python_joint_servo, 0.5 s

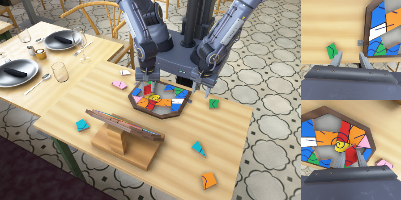R joints -16 46 16 110 -44 45 33, 392 -25 59, 0 -1 -100, 52 -85 1, 35. L joints -3 21 -1 139 -45 28 39, 287 204 59, 0 0 -100, -6 -100 0, 53. Torso joints 488. Base. Camera 1048 374 789, -60 -35 -72, -50 87 -1
right.servo_j([-0.272, 0.795, 0.276, 1.911, -0.760, 0.794, 0.569])
right.gripper.move(0.035)
left.servo_j([-0.044, 0.358, -0.025, 2.433, -0.787, 0.486, 0.687])
left.gripper.move(0.053)
torso.move(0.488)
base.move(0.000, 0.000, 0.000)

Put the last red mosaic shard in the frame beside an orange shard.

right.servo_j([-0.543, 0.889, 0.184, 1.885, -0.660, 0.727, 1.126])
right.gripper.move(0.026)
left.servo_j([0.133, 0.352, -0.195, 2.402, -0.772, 0.385, 0.739])
